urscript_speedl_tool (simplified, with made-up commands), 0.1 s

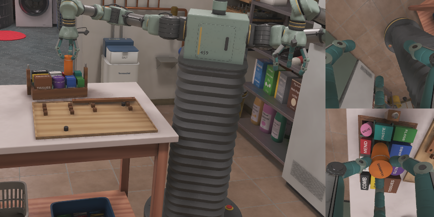R -413 584 2066, -1 100 0, -2 0 -100, 37, tips 0 -25 147, 23 14 146, -24 14 146. L 523 434 1618, 0 100 0, -97 0 -22, 92, tips 0 53 146, 47 -27 147, -46 -27 147. Base. Camera 1648, 3 37 93, 100 -8 0

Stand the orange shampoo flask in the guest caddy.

right: speedl(in_tool([-0.006, 0.005, 0.073, 0.00, 0.00, 0.00]), a=5)
right: rq_move(216)
right: set_thumb([0.000, 0.000, 0.000])
right: set_index([0.000, 0.000, 0.000])
right: set_middle([0.000, 0.000, 0.000])
left: speedl(in_tool([0.000, 0.000, 0.000, 0.00, 0.00, 0.00]), a=5)
left: rq_move(91)
left: set_thumb([0.000, 0.000, 0.000])
left: set_index([0.000, 0.000, 0.000])
left: set_middle([0.000, 0.000, 0.000])
set_base([0.000, 0.000, 0.00])
